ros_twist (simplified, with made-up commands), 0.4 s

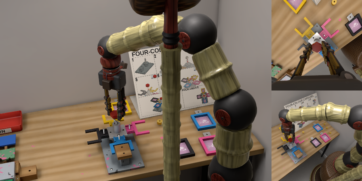R 451 325 162, -1 0 -100, -56 -83 0, 39. Camera -799 341 1059, 84 -7 -54, -11 -99 -5

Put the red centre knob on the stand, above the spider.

twist: {linear: {x: -0.002, y: 0.002, z: -0.014}, angular: {x: -0.01, y: 0.00, z: 0.05}}
gripper: {position: 0.030}
